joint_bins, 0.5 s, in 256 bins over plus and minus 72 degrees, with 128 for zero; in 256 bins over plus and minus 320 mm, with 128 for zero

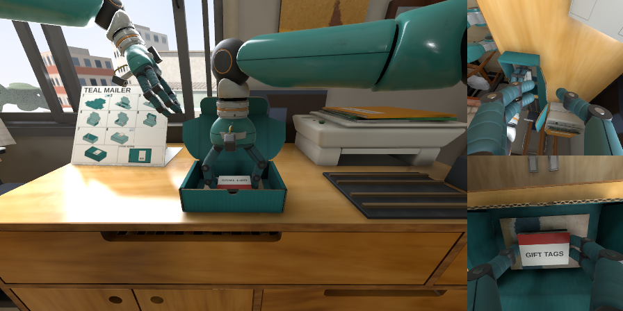R joints 85 24 -65 73 73 -92 -25, 513 -1 30, 0 -1 -100, 1 100 -1, 74, tips 0 -47 145, 12 44 147, -12 44 146. L joints 91 43 -53 45 107 -93 -156, 616 149 178, -10 -51 -85, 99 -1 -11, 34, tips 0 26 145, 12 -25 147, -12 -25 146. Torso joints 464. Base. Head 0 23. Camera 200 0 228, 92 0 -39, 0 -100 0

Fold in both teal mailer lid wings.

135 131 133 132 133 120 130 166 128 127 128 128 130 128 128 130 128 128 128 128 128 128 128 128 68 128 128 128 128 128 128 128 128 128 128 128 128 128 128 128
